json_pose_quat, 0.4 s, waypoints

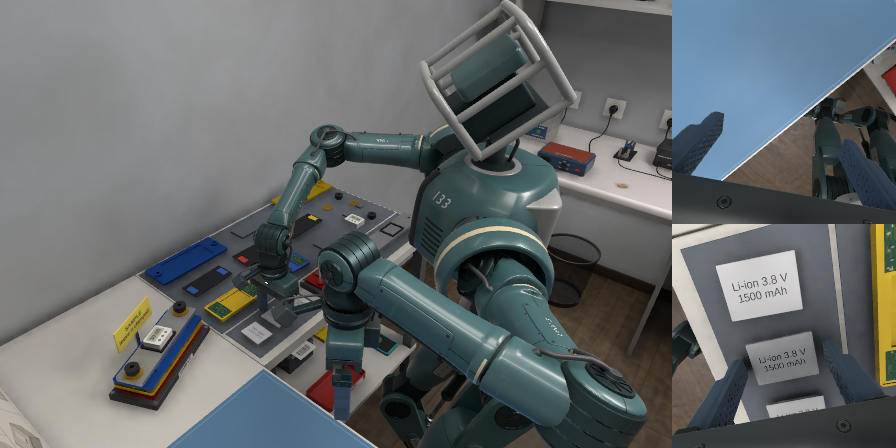R 454 -13 21, 0 0 -100, 82 -57 0, 73. L 274 370 260, 0 0 -100, 0 -100 0, 110. Base. Camera 254 886 849, 6 -84 -54, -100 -8 2
{"right": {"position": [0.454, -0.013, 0.021], "rotation": [0.001, 0.885, 0.465, 0.002], "gripper": 0.073}, "left": {"position": [0.274, 0.370, 0.260], "rotation": [0.000, 1.000, 0.001, 0.000], "gripper": 0.110}, "base": [0.000, 0.000, 0.000]}

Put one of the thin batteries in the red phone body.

{"right": {"position": [0.454, -0.013, 0.020], "gripper": 0.056}}
